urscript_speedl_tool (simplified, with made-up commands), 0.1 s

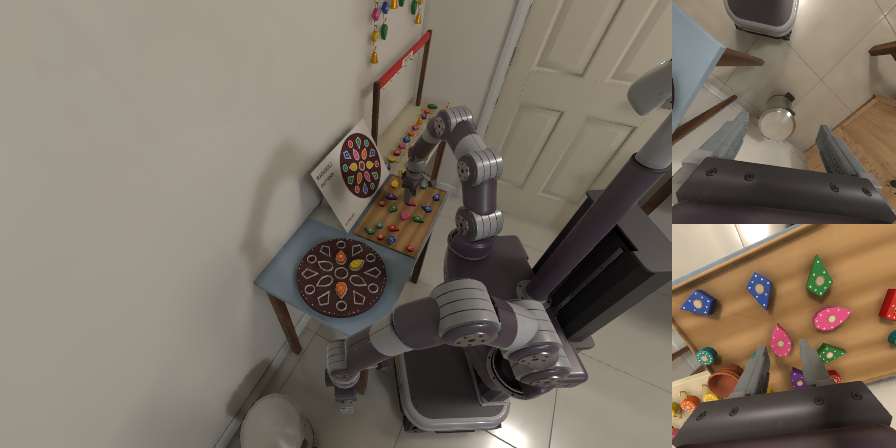R 273 975 977, -1 100 -1, -64 -1 -77, 42. L -16 895 211, 0 100 0, 2 0 -100, 94. Base. Camera 1030, -4 76 65, 100 5 0

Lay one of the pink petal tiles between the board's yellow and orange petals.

right: speedl(in_tool([-0.003, -0.006, 0.000, 0.00, 0.00, 0.00]), a=5)
right: rq_move(140)
left: speedl(in_tool([0.000, 0.000, 0.000, 0.00, 0.00, 0.00]), a=5)
left: rq_move(0)
set_base([0.000, 0.000, 0.00])
